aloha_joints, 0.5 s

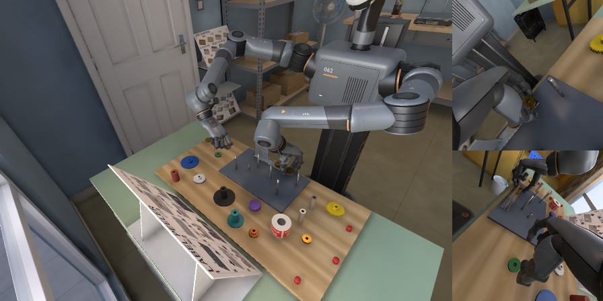R joints 82 84 -90 97 137 -58 -72, 548 -284 68, 0 -1 -100, 10 99 -1, 25, tips 17 17 107, 27 75 109, 6 44 75, -13 40 66. L joints 92 28 -87 86 126 -98 -125, 452 -3 44, 1 0 -100, 95 -31 0, 30, tips 17 -23 124, 26 -70 125, 6 -70 125, -13 -42 59. Torso joints 605. Base. Camera 1032 287 662, -52 -57 -64, -70 71 -6
[1.599, 0.495, -1.522, 1.507, 2.198, -1.709, -2.178, 0.31, 0.017, -0.023, 0.124, 0.026, -0.070, 0.125, 0.006, -0.070, 0.125, -0.013, -0.042, 0.059, 1.439, 1.462, -1.576, 1.687, 2.393, -1.016, -1.250, 0.26, 0.017, 0.017, 0.107, 0.027, 0.075, 0.109, 0.006, 0.044, 0.075, -0.013, 0.040, 0.066, 0.605, 0.000, 0.000, 0.000]

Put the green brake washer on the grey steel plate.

[1.582, 0.746, -1.547, 1.671, 2.355, -1.264, -1.592, 0.21, 0.016, -0.028, 0.124, 0.026, -0.065, 0.125, 0.006, -0.065, 0.125, -0.013, -0.040, 0.067, 1.404, 1.460, -1.593, 1.672, 2.384, -0.937, -1.214, 0.27, 0.017, 0.018, 0.107, 0.027, 0.075, 0.109, 0.006, 0.044, 0.075, -0.013, 0.040, 0.067, 0.603, 0.000, 0.000, 0.000]
